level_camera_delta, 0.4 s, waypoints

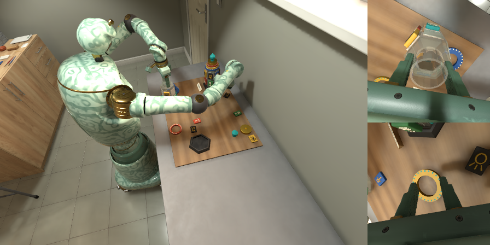R 126 708 795, -37 89 25, 93 38 3, 38. L -171 618 806, 0 100 1, -43 0 90, 52. Base. Camera 787, -8 78 62, 99 11 0

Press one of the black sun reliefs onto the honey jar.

R569508523467543474500 L501505500500500500490 B500500500
